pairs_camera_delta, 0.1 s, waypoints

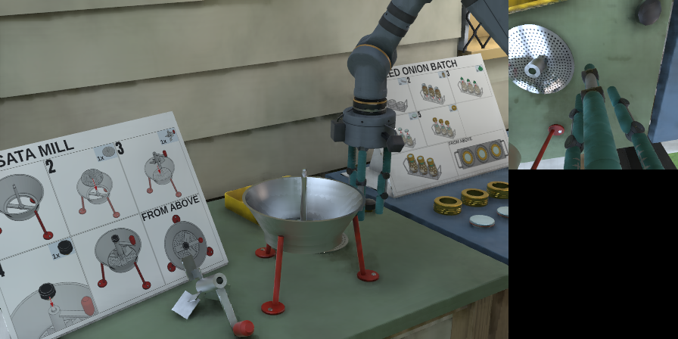R 219 76 1442, 0 94 33, 37 -31 87, 46. Base. Camera 616, 0 -94 -34

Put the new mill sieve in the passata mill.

position x=-60 y=+7 z=-13 rotation rx=+0.0 ry=-5.4 rz=-1.9 | base forward=+0 left=+0 turn_left=+0.0
